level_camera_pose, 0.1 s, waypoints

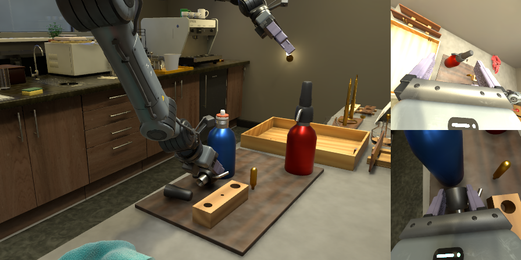R 44 374 849, 42 67 61, 82 0 -57, 50. L 297 46 1117, 50 63 -60, -49 -37 -79, 94. Base. Camera 432, 0 29 96, 100 0 0
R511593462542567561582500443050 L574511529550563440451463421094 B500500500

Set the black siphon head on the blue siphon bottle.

R511595462542567561582500443040 L574512529
